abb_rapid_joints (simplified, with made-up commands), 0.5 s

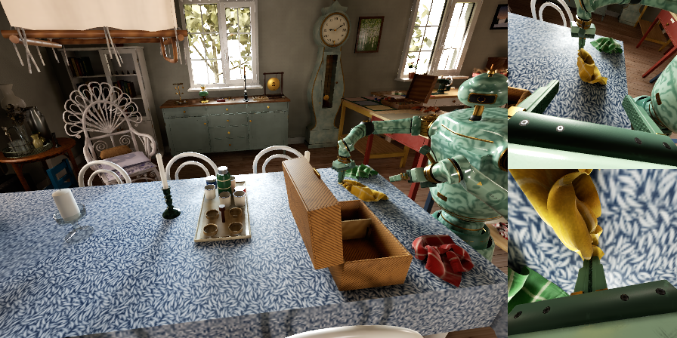R joints 95 39 -86 88 113 -103 -27, 588 -217 14, 1 1 -100, 95 32 1, 2. L joints 74 54 -39 109 143 -91 -14, 508 158 223, 1 -82 -57, -100 -1 -1, 110. Torso joints 181. Base. Camera 1157 922 683, -6 -90 -44, -100 9 -3
T_ROB_R: MoveAbsJ [94.7,39.1,-86.5,88.1,113.2,-103.0,-27.5], v10, fine, tool0;
T_ROB_R: g_MoveTo 2.4;
T_ROB_L: MoveAbsJ [74.3,54.4,-38.9,108.9,143.2,-91.0,-13.9], v10, fine, tool0;
T_ROB_L: g_MoveTo 110.0;
Set_torso [181.0];
Set_base [0.0,0.0,0.0];

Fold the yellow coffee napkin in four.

T_ROB_R: MoveAbsJ [97.7,38.9,-86.9,89.0,117.0,-106.3,-25.0], v50, fine, tool0;
T_ROB_R: g_MoveTo 4.5;
Set_base [0.0,0.1,0.0];
